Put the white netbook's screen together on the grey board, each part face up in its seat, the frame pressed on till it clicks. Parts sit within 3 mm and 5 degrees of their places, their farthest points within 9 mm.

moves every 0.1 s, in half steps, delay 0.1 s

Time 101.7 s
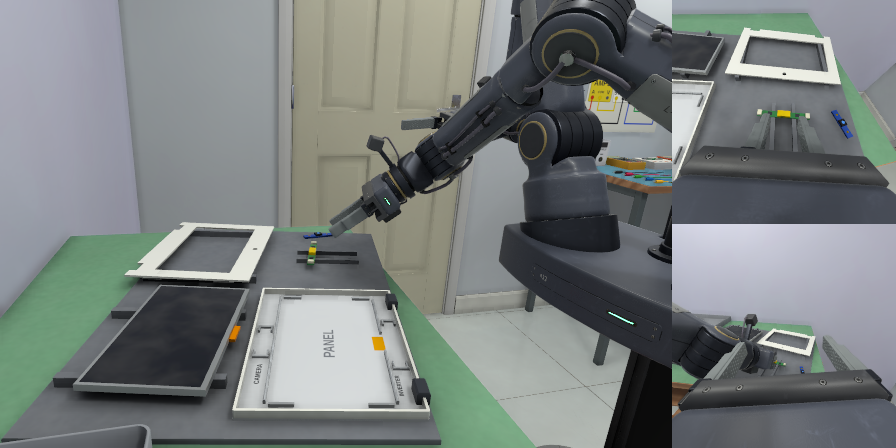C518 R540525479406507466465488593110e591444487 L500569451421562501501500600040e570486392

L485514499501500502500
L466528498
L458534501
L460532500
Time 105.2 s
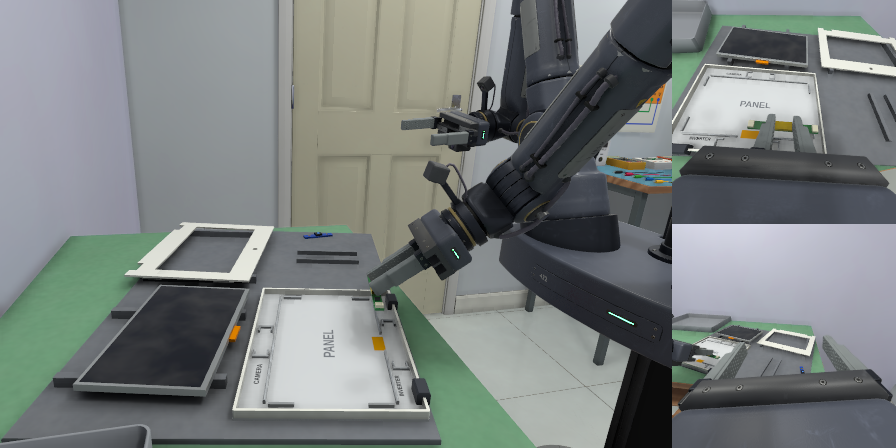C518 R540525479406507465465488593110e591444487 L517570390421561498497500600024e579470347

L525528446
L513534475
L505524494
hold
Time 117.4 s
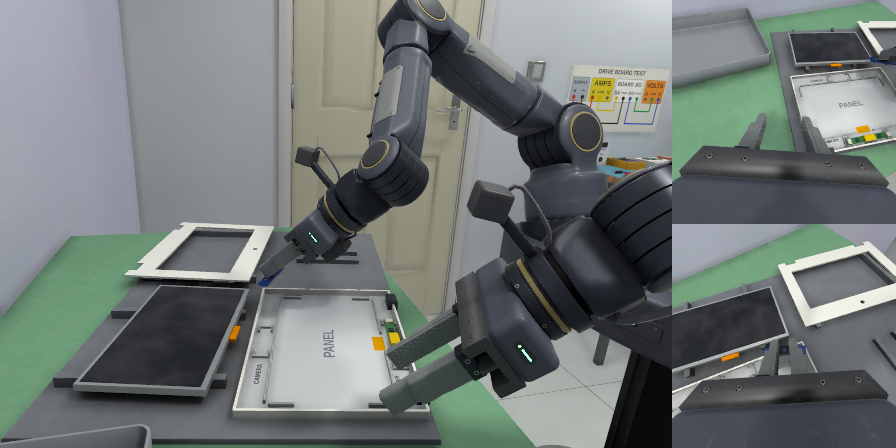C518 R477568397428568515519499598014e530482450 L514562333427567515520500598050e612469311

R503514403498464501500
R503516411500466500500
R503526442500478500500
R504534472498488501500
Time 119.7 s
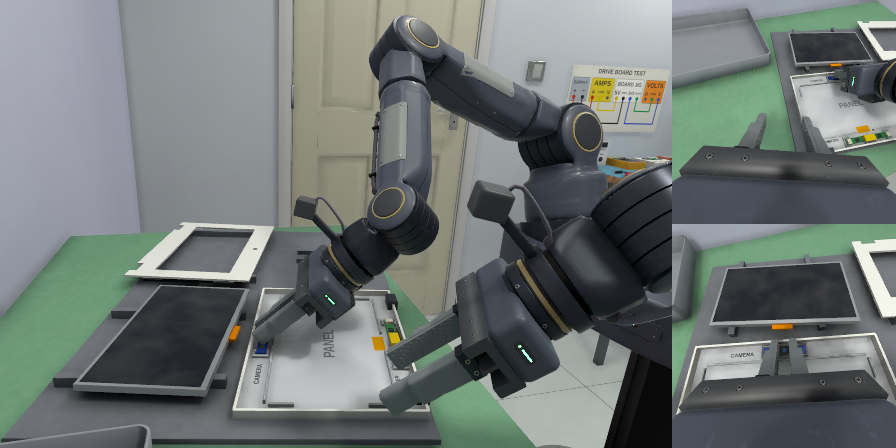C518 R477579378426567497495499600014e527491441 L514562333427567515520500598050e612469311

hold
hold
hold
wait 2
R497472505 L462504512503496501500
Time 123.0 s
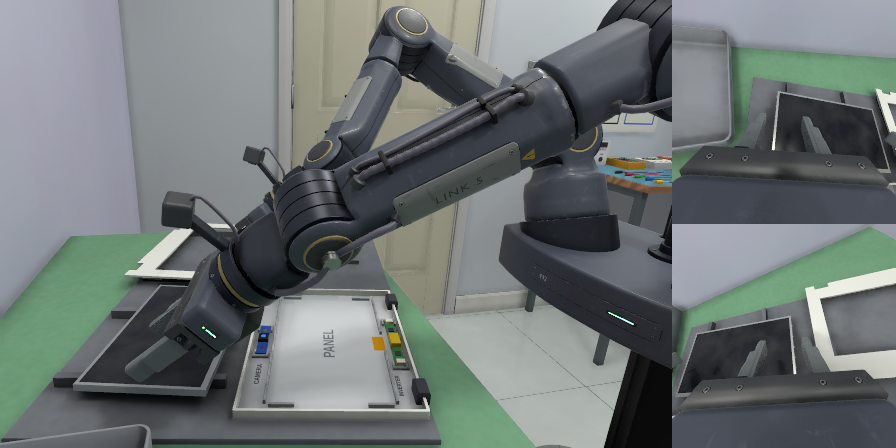C518 R454570404423563490500517599050e527487466 L453570351427567512501483598050e565495347

R486534488498502501500 L488534514
R496520487 L495520512
R502508487500500500500 L502508512
R502500487 L504500511
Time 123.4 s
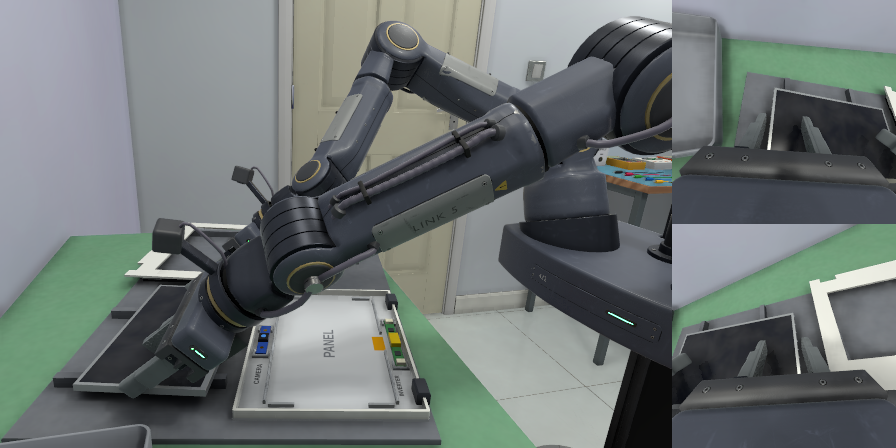C518 R451576402423563490501518598050e524492463 L450577354427567512501483598050e563500349

R501498489 L503498510
R503498489 L502498512
hold
hold
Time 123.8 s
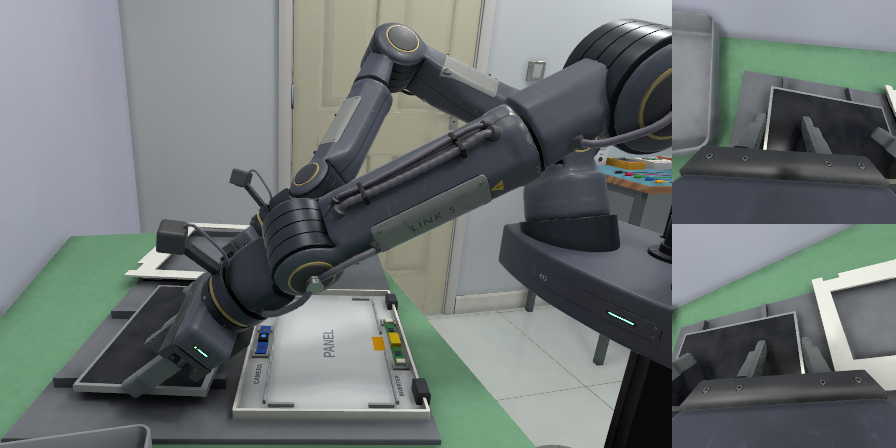C518 R450576401423563491502516599051e524492462 L450577355426567511500484599051e562499350

hold
R505478490 L506480511
R512462490 L510464512
R528458489 L526460510
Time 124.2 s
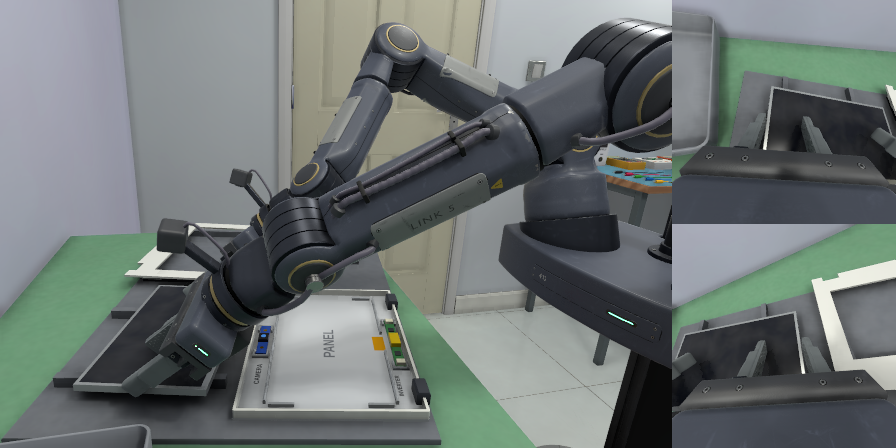C518 R450574401423563491502516599050e525490463 L450575355426567511500484599051e563496350

R549472489498496501500 L548474512502500499500
R568484491 L571484511
R581490491496494501500 L583494511504500499500
R589494490 L592498513504500499500
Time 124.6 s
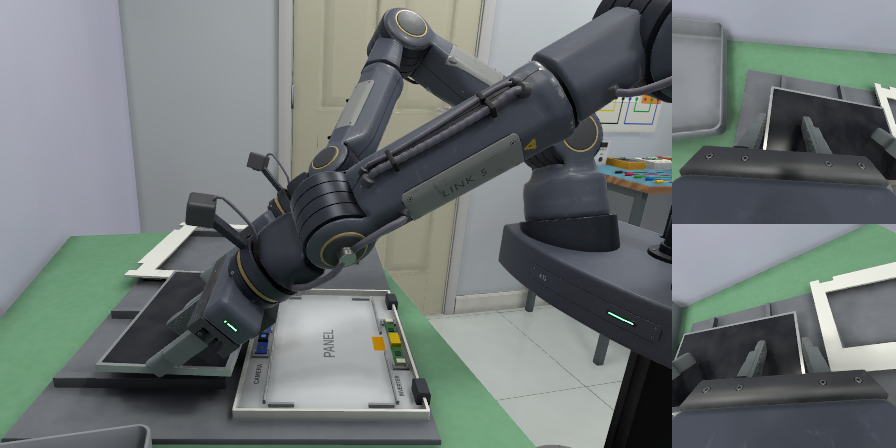C518 R461570401423563491501516599051e528484465 L461570355426567510499484599051e570484346

R588496493498494501500 L593498514502498499500
R587496491 L590496513
R589496490497494499500 L590498513504500499500
R587496491 L588498514504500501500
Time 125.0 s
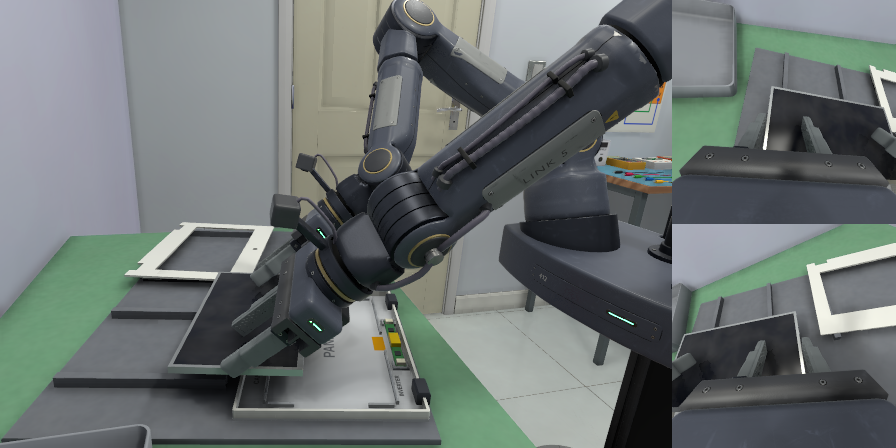C518 R478570402423563489499516599051e530480465 L479570355426567508497484599051e578475340

R588498493497494499500 L591500515
R579500492e499502496 L580504514502500499500
R565506492e494510494 L566508515
R540518494496496501500e488520489 L542520514
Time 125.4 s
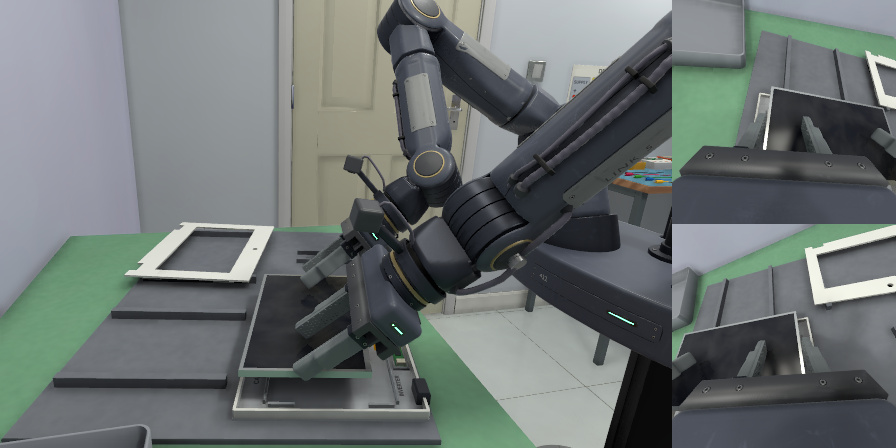C518 R494571402424563488497516599051e530480465 L496571355426567507495484599052e585470334

R520526490 L521526512
R509518489 L506520513
hold
R504496492 L502498514
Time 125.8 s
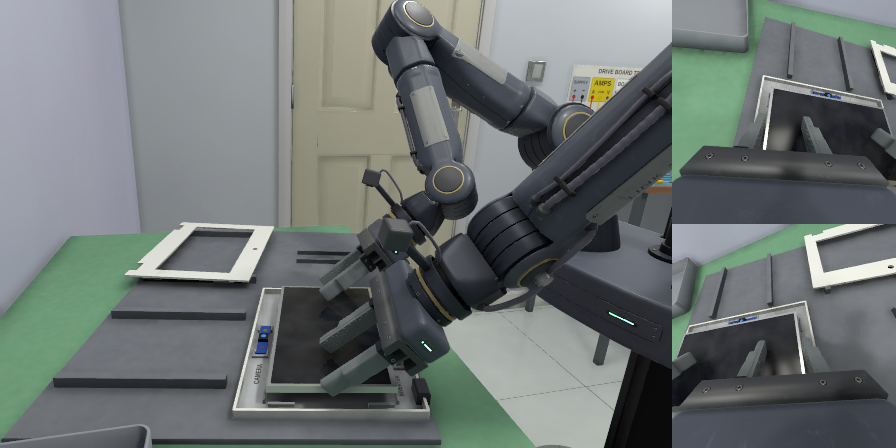C518 R497575402423563487497516599051e529483463 L499576355426567506494484599052e585473331

hold
R503496491
hold
R503496491
R503502491 L502502512
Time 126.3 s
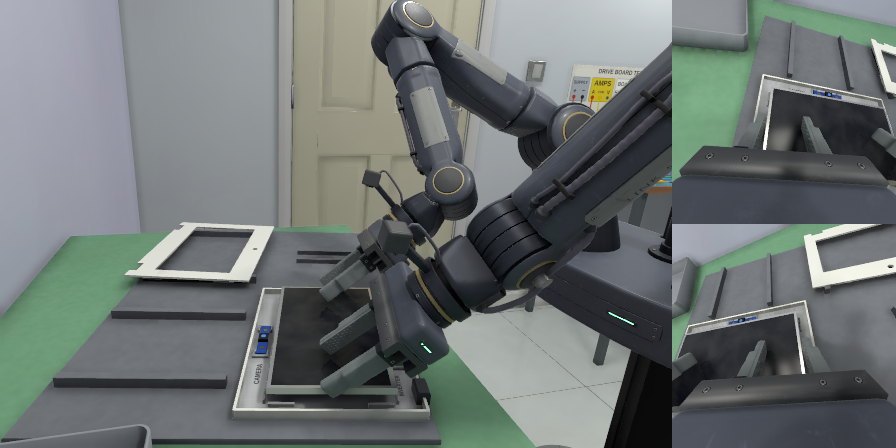C518 R497575402423563487497516599051e529483463 L500576356426567507494484599052e584473331

R503510491 L502508514
R503512491 L500512513
R503508491 L500510513
R503504491 L502508514
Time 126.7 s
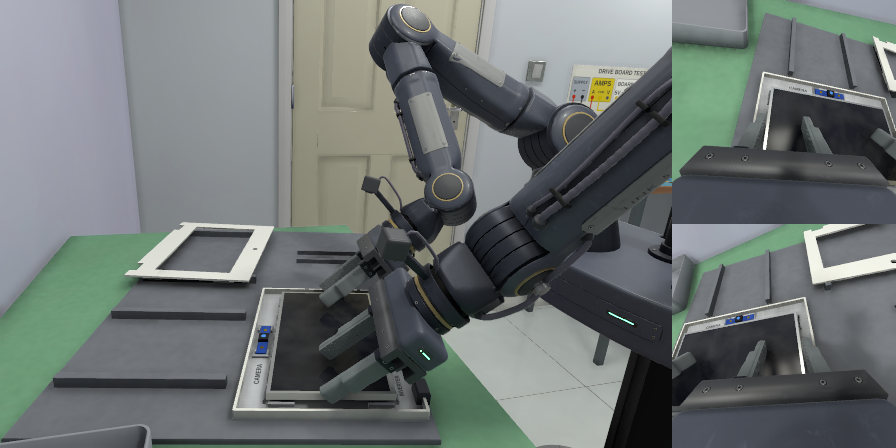C518 R497578402423563487497516599051e527485462 L499578356426567507494484599052e583475330

R504504492 L504506513
R505502494 L503502510
R504498499 L501500504
R503496501 L503498501
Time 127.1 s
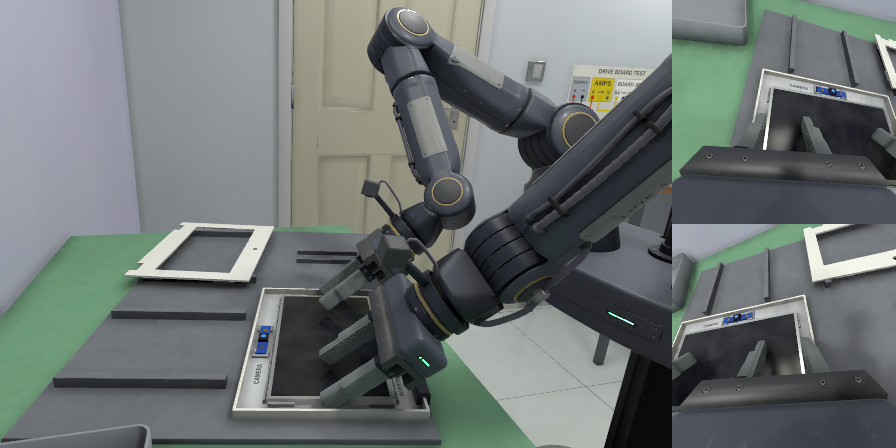C518 R498579402424563487496517599050e527486462 L500579356426567507495484599051e583476329

R501496504 L502496499
L501496497
L501498497
hold
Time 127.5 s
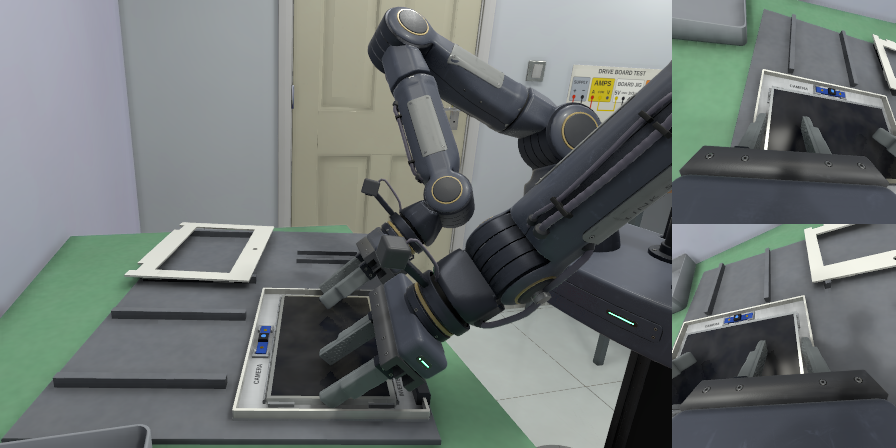C518 R497579403424563485495517598050e527486463 L500579355426567508496483598050e584476328

hold
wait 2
R503498503
hold
R501500502
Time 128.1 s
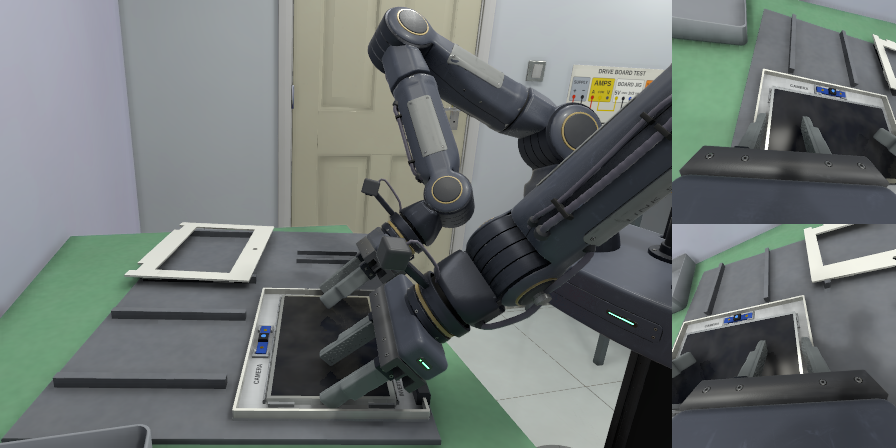C518 R498579403424563485495518598050e527485464 L500579355426567508496483598050e584476328

hold
hold
R501472502500502500500 L502474499
R499448504500506500503 L506450494498502501460
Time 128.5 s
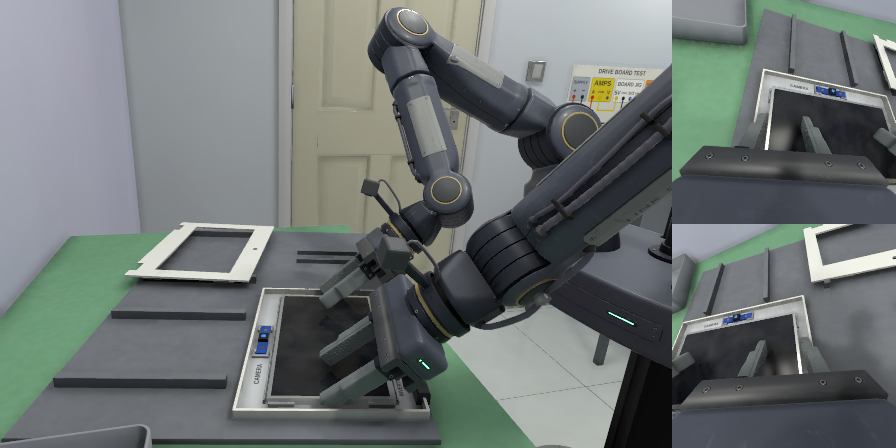C518 R497577403424563486496517598050e528484464 L500578355426567508496483598050e584475328

R492452513502514499500 L517442476494508502460
R480476523501524497500 L530454457490514501460
R470490531501534497500 L539462437486520502500
R469496535503538495500 L546466427484524503460
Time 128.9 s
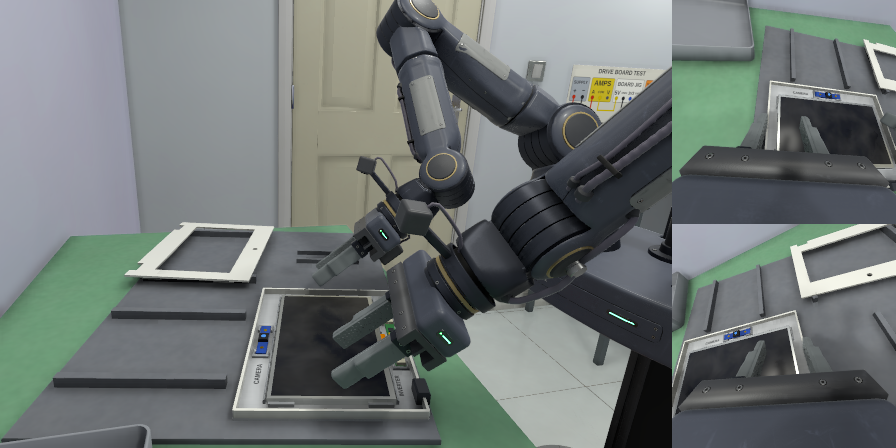C518 R493571407423564498512517598053e531479464 L505568347426567510505490599032e595468323

R472498536503538495500 L549468423484524503468
R474498536503536497500 L545470431484522503500
R472498536503538497500 L530480455490514501500
R472498536503538497500 L512492484496506501500
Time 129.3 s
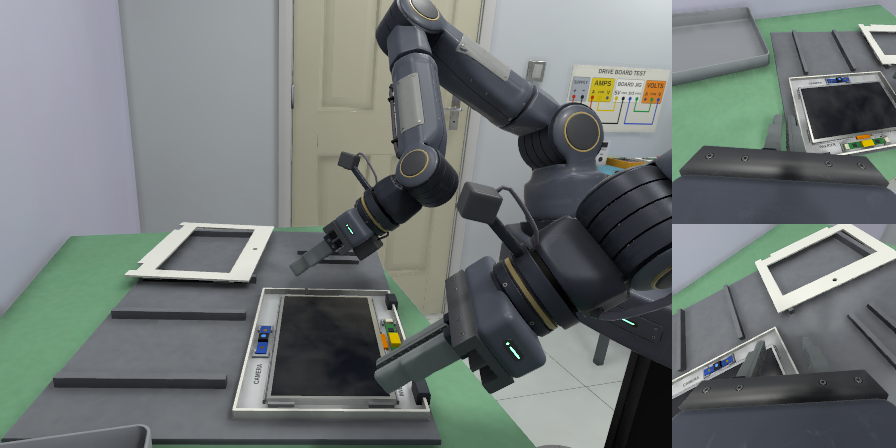C518 R487570415428566520539514591053e530480462 L513562333427567514519500598000e611468312

R472498536503536497500
R474498536503536497500
R476498535501538497500
R476498535501538496500
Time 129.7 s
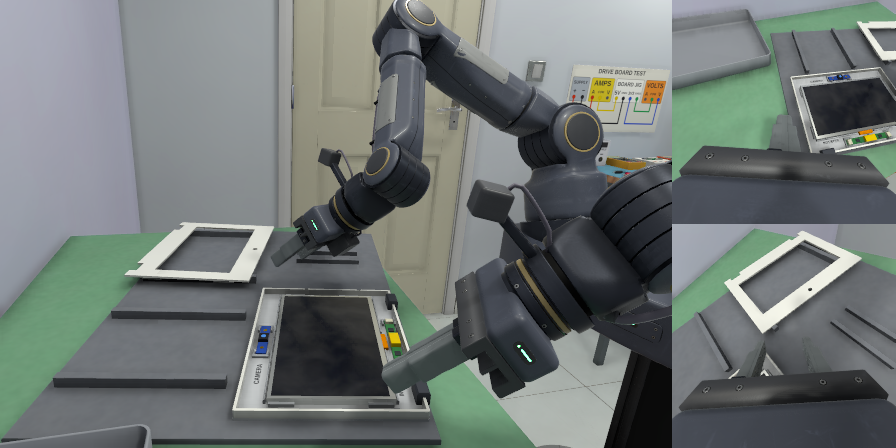C518 R481570422438567540562511578053e528483460 L513562333427567515520500598000e611468311

R476498535503538495500
R476498535503538497500
R477498533503536497500
R475496533503536497500
